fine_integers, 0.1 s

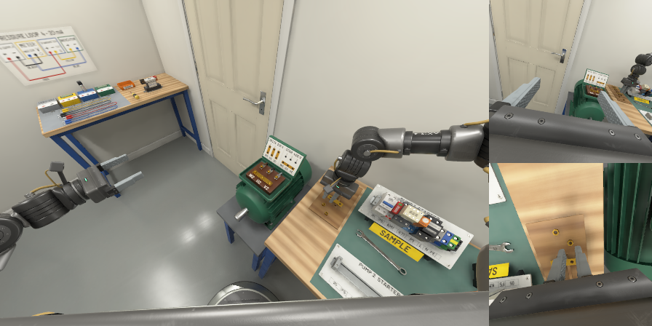R 463 -363 67, 0 0 -100, 70 71 0, 18. L 490 348 263, 71 -71 -7, -70 -71 4, 110. Camera 129 -3 657, 68 -3 -74, -4 -100 0
46272,-36317,6703,-11849,-29050,-41,1822,49019,34782,26250,18329,-7111,16775,11000

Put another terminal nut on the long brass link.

46283,-36315,5692,-10828,-29444,-37,1822,49004,34798,26245,18344,-7088,16789,11000
